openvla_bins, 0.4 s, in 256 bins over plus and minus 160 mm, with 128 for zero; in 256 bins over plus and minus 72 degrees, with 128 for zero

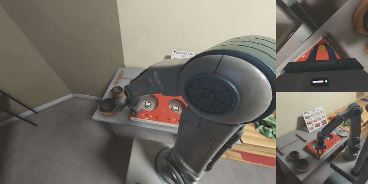R -27 140 617, 0 66 75, -69 -54 48, 35. Base. Camera 633, 0 -66 -75

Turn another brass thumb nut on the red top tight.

128 128 128 128 80 74 81 128 128 128
